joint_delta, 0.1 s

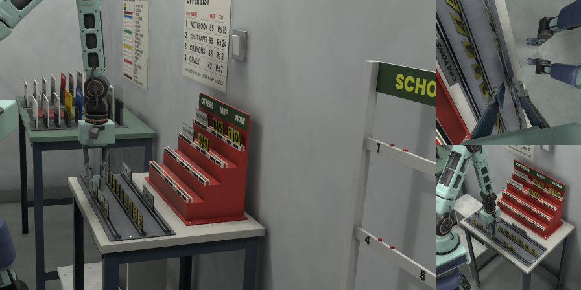R joints -26 40 -4 135 23 6 -107, 325 119 43, 0 -1 -100, -96 -29 1, 21. Torso joints 433. Base. Camera 509 -1495 572, 10 97 -24, 99 -9 5

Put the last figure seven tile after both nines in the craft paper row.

R505506505499500493500500
